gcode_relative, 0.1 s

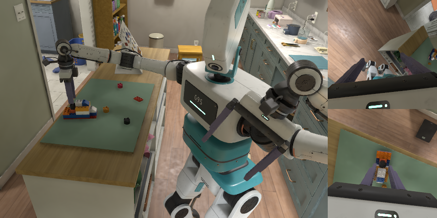R 513 -530 113, 0 1 -100, -35 -94 -1, 42. L 250 285 322, 35 -25 -90, 40 -83 39, 128. Base. Camera 637 645 770, -40 -74 -53, -89 45 4

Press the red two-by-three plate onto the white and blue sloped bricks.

T1 G91 G1 X-17.8 Y-2.2 Z5.8 A-0.4 B-0.1 C-2.0 S48.6
